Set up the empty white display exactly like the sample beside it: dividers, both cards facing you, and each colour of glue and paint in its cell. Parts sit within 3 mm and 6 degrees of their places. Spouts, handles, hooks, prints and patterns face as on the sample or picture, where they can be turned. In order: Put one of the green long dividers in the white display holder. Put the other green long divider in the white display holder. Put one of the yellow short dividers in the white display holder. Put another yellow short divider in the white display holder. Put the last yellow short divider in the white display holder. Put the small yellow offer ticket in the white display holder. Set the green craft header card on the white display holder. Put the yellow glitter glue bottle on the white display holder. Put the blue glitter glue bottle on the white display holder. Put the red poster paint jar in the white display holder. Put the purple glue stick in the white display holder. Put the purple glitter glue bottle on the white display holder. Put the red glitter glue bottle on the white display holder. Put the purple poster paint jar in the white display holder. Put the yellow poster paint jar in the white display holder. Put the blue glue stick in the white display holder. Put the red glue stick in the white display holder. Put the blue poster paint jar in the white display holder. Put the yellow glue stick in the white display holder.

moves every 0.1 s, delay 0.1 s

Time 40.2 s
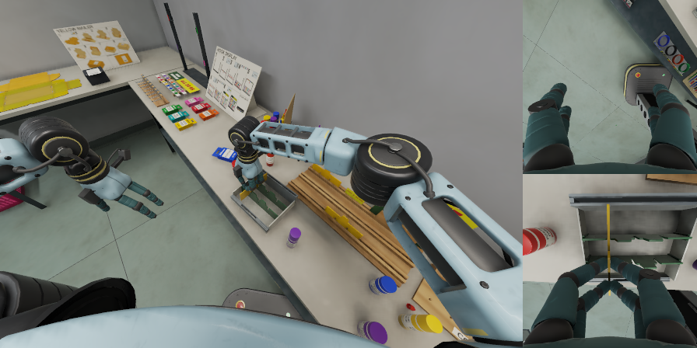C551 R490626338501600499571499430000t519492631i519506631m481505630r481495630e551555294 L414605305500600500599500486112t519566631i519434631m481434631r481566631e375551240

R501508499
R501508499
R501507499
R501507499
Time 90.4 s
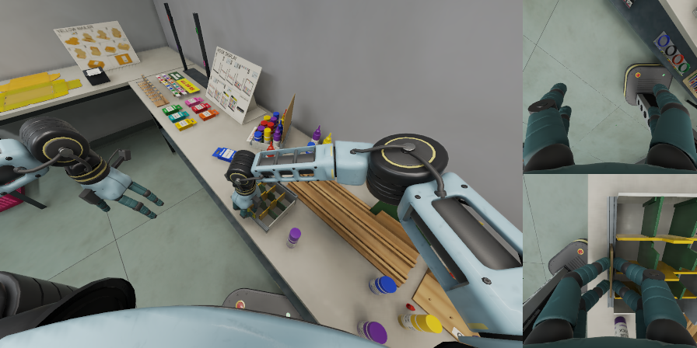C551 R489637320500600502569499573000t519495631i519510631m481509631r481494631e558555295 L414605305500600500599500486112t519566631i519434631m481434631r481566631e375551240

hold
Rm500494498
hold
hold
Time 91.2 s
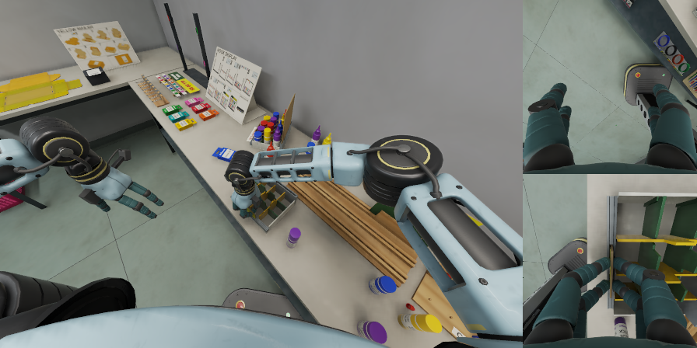C551 R489637320501600502569498573000t519494632i519511632m481510632r481493632e557556295 L414605306500600500599500486112t519566631i519434631m481434631r481566631e375551240

R501492499t500490499i500508499m500508499r500491499
R502484499t500480499i500518499m500518499r500481499
R509469498t500484500i500512500m500513500r500484500
R519457496499501500500i500507500
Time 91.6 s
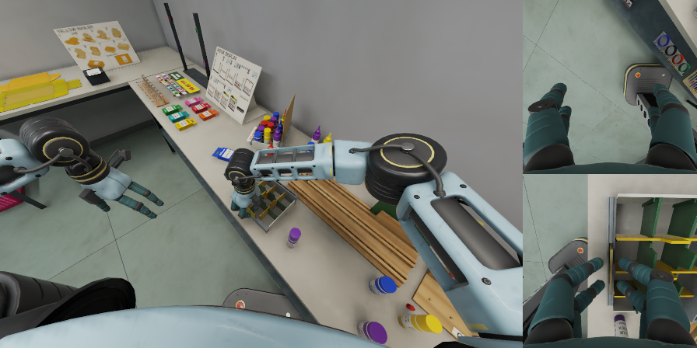C551 R489635320501600502569498573026t519480631i519522631m481521631r481481631e557555295 L414605305500600500599500486112t519566631i519434631m481434631r481566631e375551240

R535452494
R550455490499501500500
R561462487499502500500
R568469484e565474482
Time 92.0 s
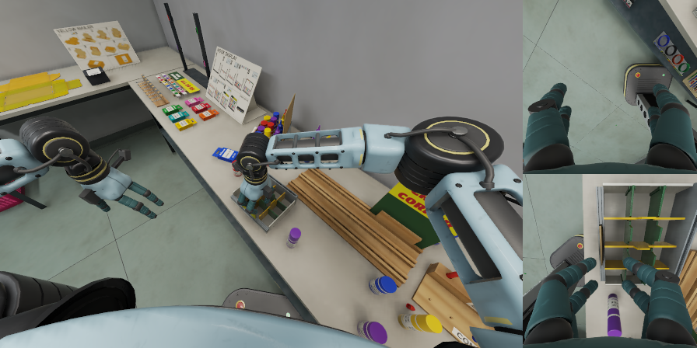C551 R499621318500600501569499572035t519474631i519526631m481526631r481474631e567548295 L414605305500600500599500486112t519566631i519434631m481434631r481566631e375551240

R570474482e567479476
R571477480499502500500e566481470
R571478478e564487465
R572478478499502499500
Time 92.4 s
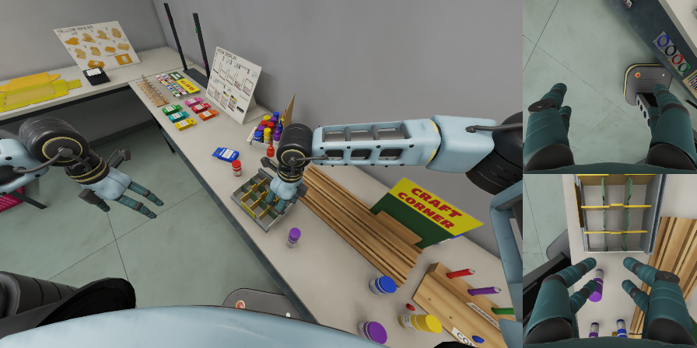C551 R519613313500600501571499571035t519474631i519526631m481526631r481474631e587540288 L414605305500600500599500486112t519566631i519434631m481434631r481566631e375551240

R572479477499502499500
R572479478499502499500
R572479478499502499500
R572479480499502499500
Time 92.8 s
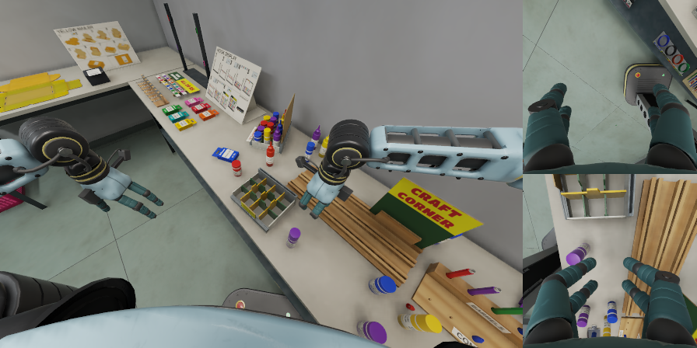C551 R540607307500600501572499569035t519474631i519526631m481526631r481474631e606538275 L414605306500600500599500486112t519566631i519434631m481434631r481566631e374551240

R573479481499502499500
R573479483499502500500
R573479486499502500500e529510437
R574479489499502499500
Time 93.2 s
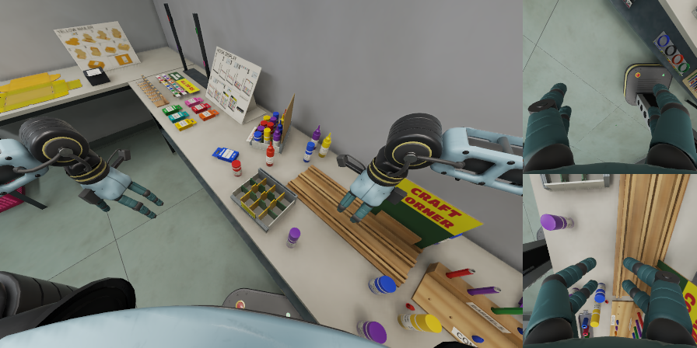C551 R562600303499600501573500568035t519474631i519526631m481526631r481474631e620540256 L414605306500600500599500486112t519566631i519434631m481434631r481566631e374551240

R574479493499502499500
R574479497499502499500
R574479501499502499500
R574480505499502499500
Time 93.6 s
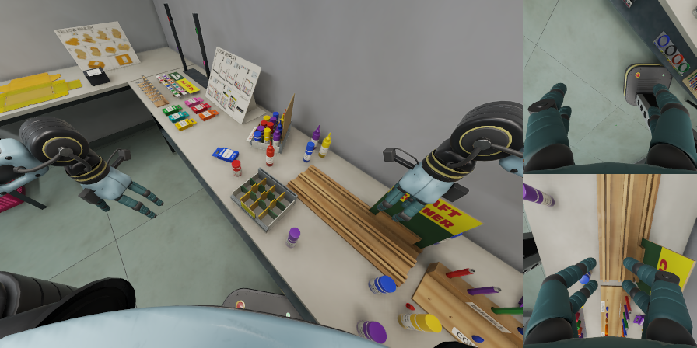C551 R584594301499600500575500567035t519474631i519526631m481526631r481474631e627544239 L414605306500600500599500486112t519566631i519434631m481434631r481566631e374551240

R572483509499502499500
R568486513
R555493512
R541500510500501499500
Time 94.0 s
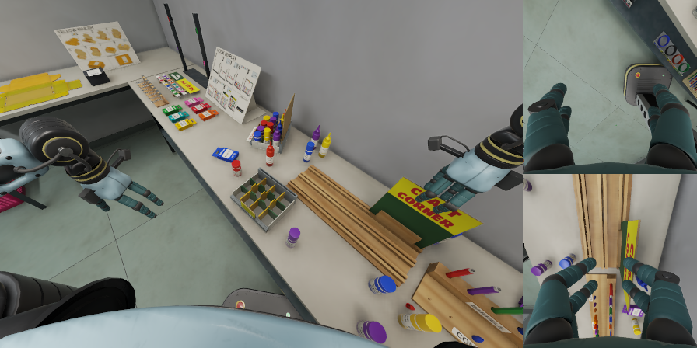C551 R605589304499600500576501565035t519474631i519526631m481526631r481474631e628546233 L414605306500600500599500486112t519566631i519434631m481434631r481566631e374551240

R524504506
R513506503
hold
hold
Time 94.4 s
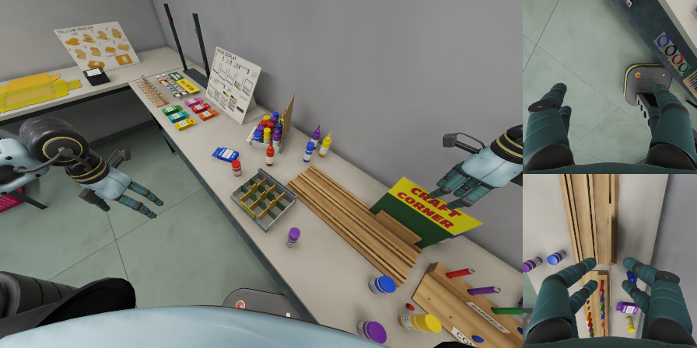C551 R612590307499600500576501565035t519474631i519526631m481526631r481474631e628547233 L414605306500600500599500486112t519566631i519434631m481434631r481566631e374551240

hold
R500500499
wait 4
R499499499
hold
hold
hold
R499504499t500505500i500495500m500495500r500506500
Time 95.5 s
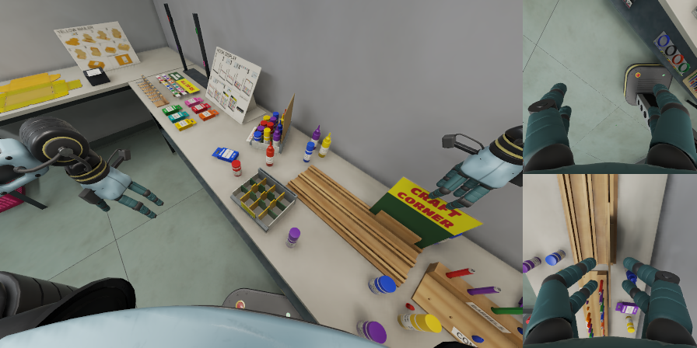C551 R613590307500600500576500565035t519474631i519526631m481526631r481474631e628547233 L414605306500600500599500486112t519566631i519434631m481434631r481566631e374551240

R498508499
R498515499t500505500i500495500m500495500r500506500
R499519499t500506500i500495500m500495500r500506500
R499518499t500505500i500495500m500495500r500506500
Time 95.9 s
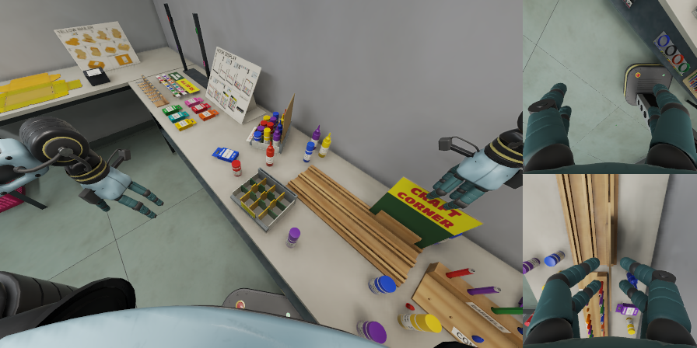C551 R612593307500600500576500565025t519480631i519521631m481521631r481480631e628547232 L414605306500600500599500486112t519566631i519434631m481434631r481566631e374551240

R500514499t500506500i500495500m500495500r500506500
Rt500506500i500495500m500495500r500506500
Rt500506500i500495500m500495500r500506500
Rt500506500i500495500m500495500r500506500
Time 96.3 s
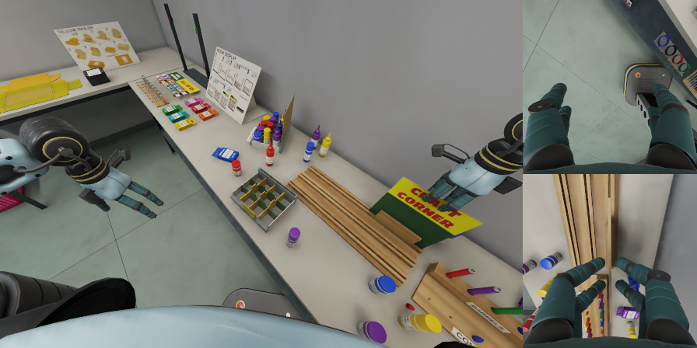C551 R612597307500600499576500565012t519487631i519515631m481515631r481487631e628548232 L414605306500600500599500486112t519566631i519434631m481434631r481566631e374551240

Rt500506500i500495500m500495500r500506500
Rt500506500i500495500m500495500r500506500
Ri500495500m500495500r500505500
Rt500501500i500499500m500497500
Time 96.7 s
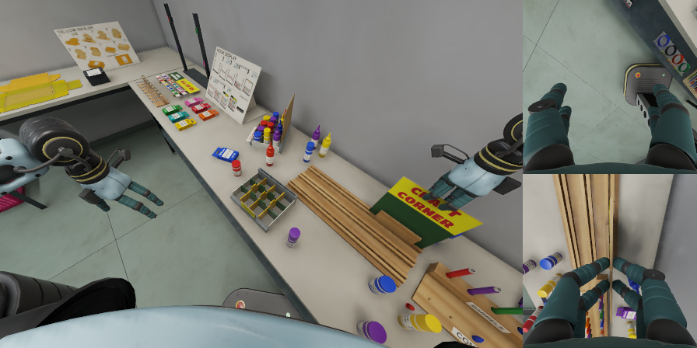C551 R612597307500600500576500565001t519494632i519510632m481510632r481493632e628548232 L414605306500600500599500486112t519566631i519434631m481434631r481566631e374551240

Rt500505497i500492496m500492496r500508496
Rt500510495i500485493m500485493r500515492
Rt500513492i500480489m500480489r500519488
R499498499t500513493i500481490
R499496499t500512494r500518490
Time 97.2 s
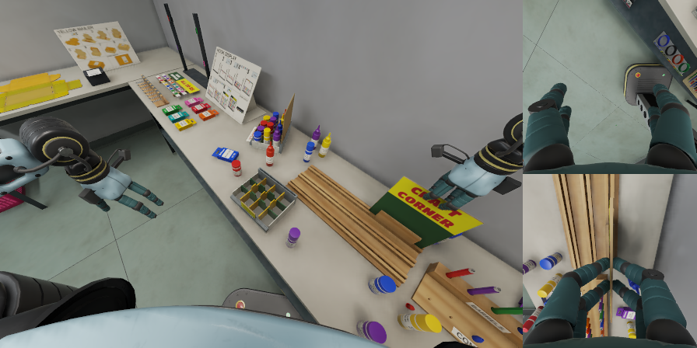C551 R612597307500600500576500565000t519495631i519509631m481509631r481495631e628548232 L414605306500600500599500486112t519566631i519434631m481434631r481566631e374551240

R499490499
R500483499
R500473499
R500467498
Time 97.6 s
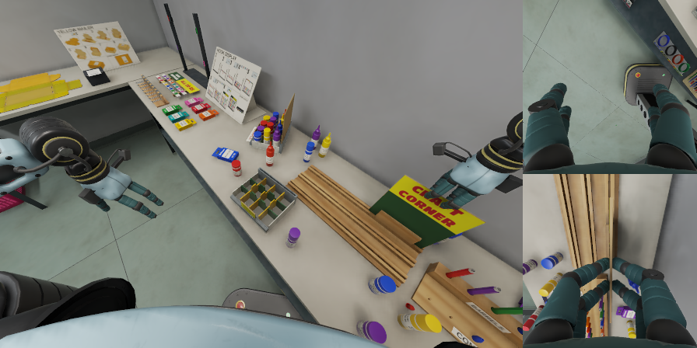C551 R612595307500600500576500565000t519495630i519509631m481508631r481495631e628548232 L414605306500600500599500486112t519566631i519434631m481434631r481566631e374551240

R500465499
R500468499e499491503
R500477499e499492503
Re499493502
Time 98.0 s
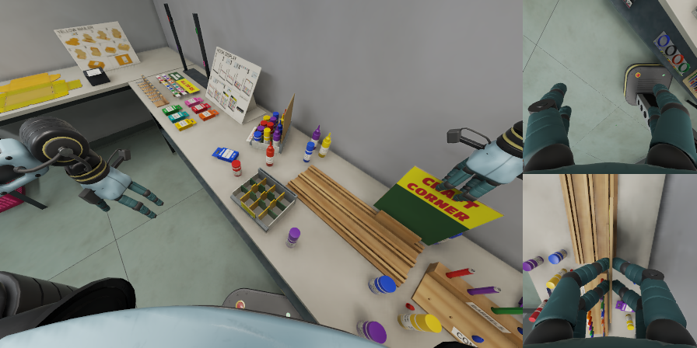C551 R612586307500600500576500565000t519495630i519509631m481508631r481495631e628546233 L414605306500600500599500486112t519566631i519434631m481434631r481566631e374551240

hold
hold
hold
hold
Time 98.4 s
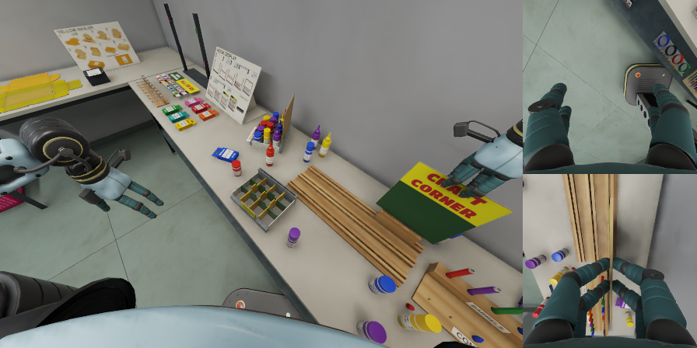C551 R612582307500600500576500565000t519495630i519509631m481508631r481495631e628544234 L414605306500600500599500486112t519566631i519434631m481434631r481566631e374551240

R494497502
R487494505
R478490510
R471487514
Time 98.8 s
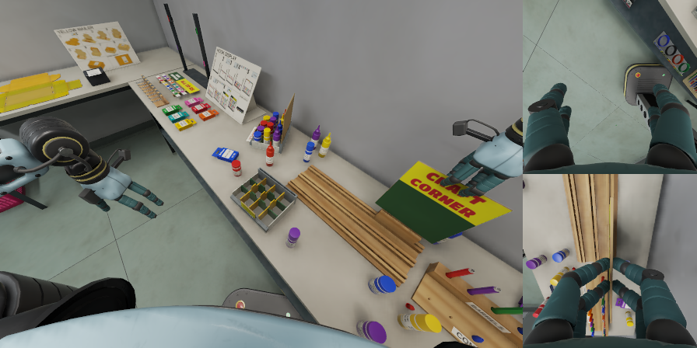C551 R611582307500600500576500565000t519495630i519509631m481508631r481495631e627544235 L414605306500600500599500486112t519566631i519434631m481434631r481566631e374551240

R472488514
R477490511
R485493506
R491495503
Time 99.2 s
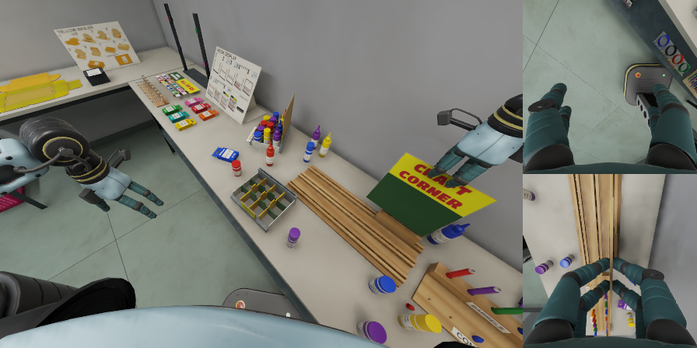C551 R603579311500600499576500565000t519495630i519509631m481508631r481495631e626540240 L414605306500600500599500486112t519566631i519434631m481434631r481566631e374551240

hold
hold
hold
hold
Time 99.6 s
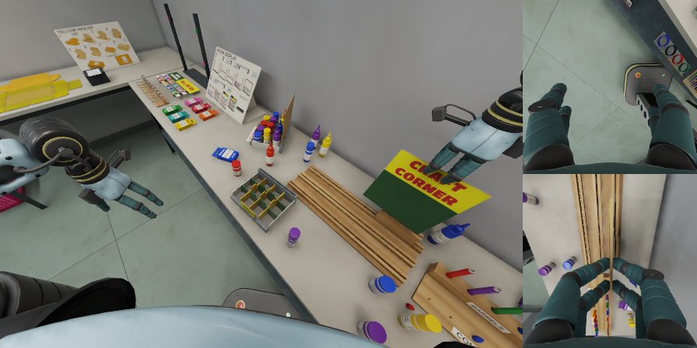C551 R601577312500600500576500565000t519495630i519509631m481508631r481495631e625540242 L414605306500600500599500486112t519566631i519434631m481434631r481566631e374551240

hold
B500504500
B501515500
B502531500
B503544500
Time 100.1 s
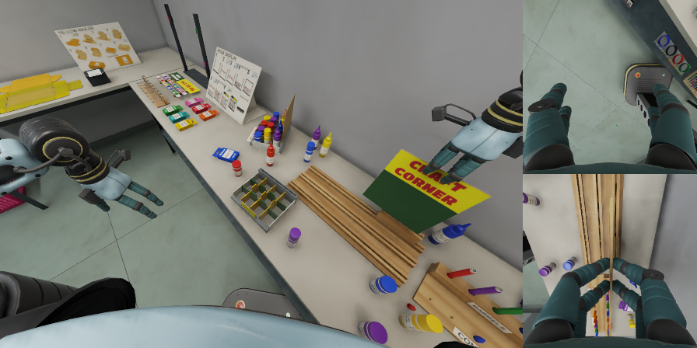C551 R600578312499600500576501565000t519495630i519509631m481508631r481495631e624540242 L413604306500600500599500486112t519566631i519434631m481434631r481566631e373551240

B504552500
B504553500
B503548500
B502536500
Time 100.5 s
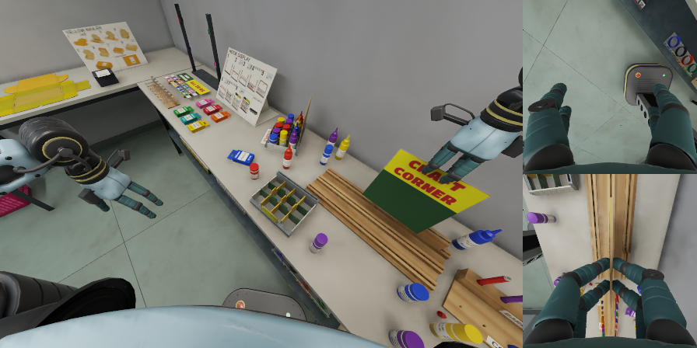C551 R601577312500600500576500565000t519495630i519509631m481508631r481495631e626539242 L414605306500600500599500486112t519566631i519434631m481434631r481566631e375551240

B501520500
hold
hold
hold
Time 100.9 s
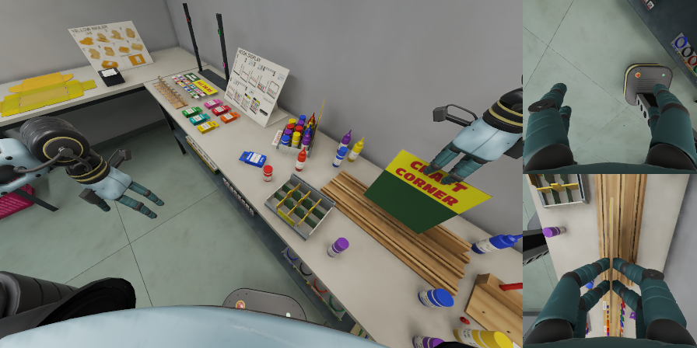C551 R602577312500600500576500565000t519495630i519509631m481508631r481495631e627540241 L415605305500600500599500486112t519566631i519434631m481434631r481566631e376551240

Rt500511495i500481490
hold
hold
hold
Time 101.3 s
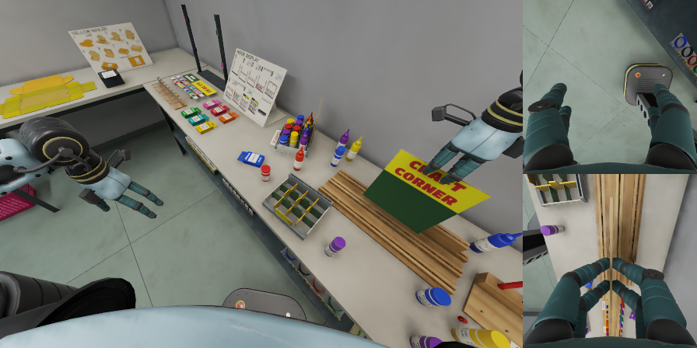C551 R601577312500600500576500565000t519495631i519509631m481508631r481495631e625540242 L414605306500600500599500486112t519566631i519434631m481434631r481566631e374551240

hold
R501500499
hold
hold
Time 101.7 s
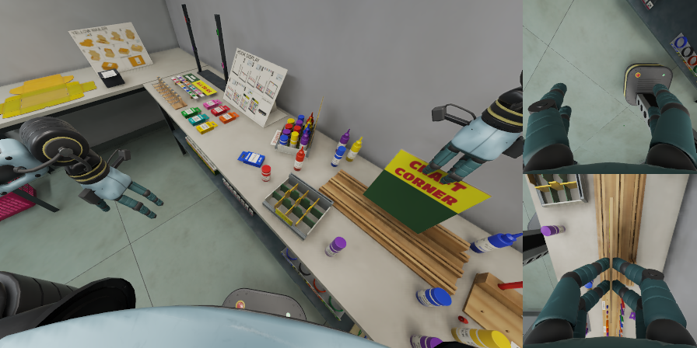C551 R601577312500600500576500565000t519495631i519509631m481508631r481495631e625540242 L414605306500600500599500486112t519566631i519434631m481434631r481566631e374551240

R493499502
R484500507
R469500515500499500500
R455500523500498500500
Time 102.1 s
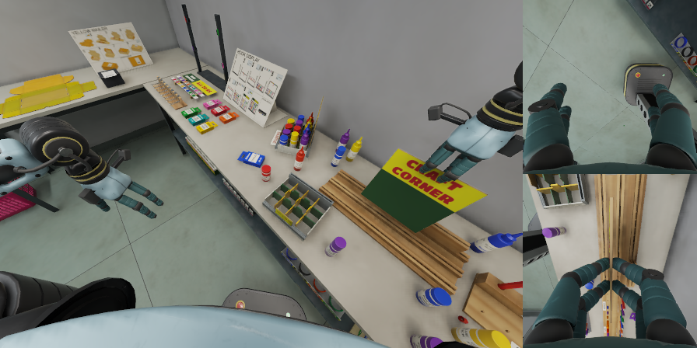C551 R598577314500600500576500565000t519495631i519509631m481508631r481495631e625539243 L414605306500600500599500486112t519566631i519434631m481434631r481566631e374551240

R443500529500497500500
R436500532500497500500
R433501533501497501500e469483550
R432501533501496501500e464483550
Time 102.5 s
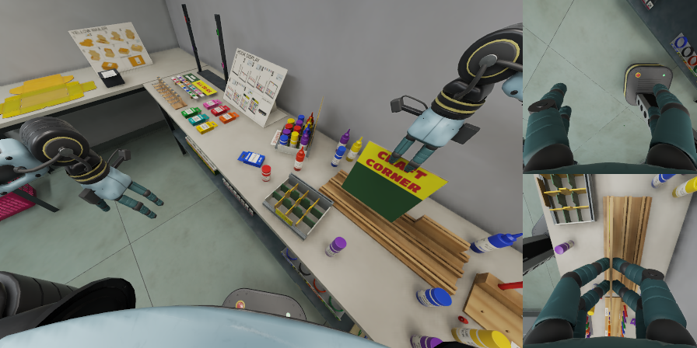C551 R582578322501600499575500567000t519495631i519509631m481508631r481495631e620535255 L414605306500600500599500486112t519566631i519434631m481434631r481566631e374551240

R431501533
R432501533501496500500
R433502533
R437505531501497501500
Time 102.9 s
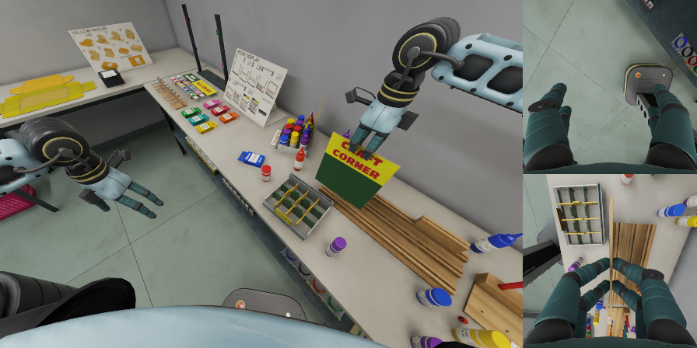C551 R562578332501600499572500569000t519495631i519509631m481508631r481495631e609531270 L414605306500600500599500486112t519566631i519434631m481434631r481566631e374551240

R450508524
R465511517501498501500
R481510509
R491509504
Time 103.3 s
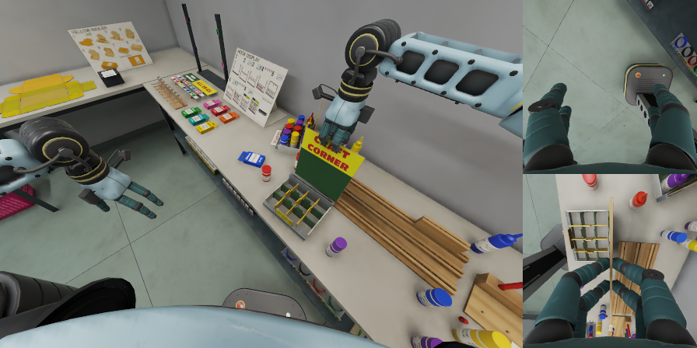C551 R547581340500600499570500571000t519495631i519509631m481508631r481495631e597530280 L414605305500600500599500486112t519566631i519434631m481434631r481566631e375551240

hold
hold
R501501499501500500500
R501500498
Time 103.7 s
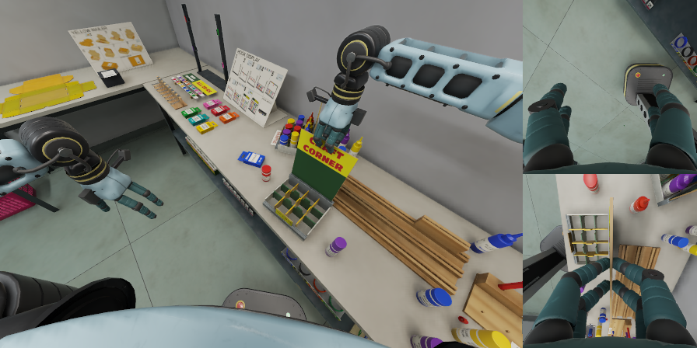C551 R545582341500600500570500571000t519495631i519509631m481508631r481495631e594531282 L414605305500600500599500486112t519566631i519434631m481434631r481566631e374551240

hold
hold
hold
hold
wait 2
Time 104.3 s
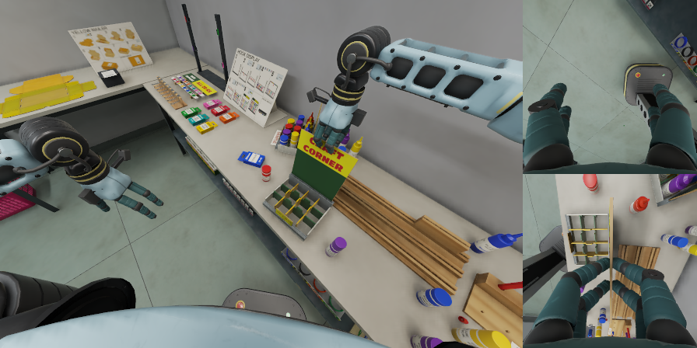C551 R545582341500600500570500571000t519495631i519509631m481508631r481495631e595531282 L414605305500600500599500486112t519566631i519434631m481434631r481566631e374551240

R502499499
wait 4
R501501498
R501502498500499500500
R502504498
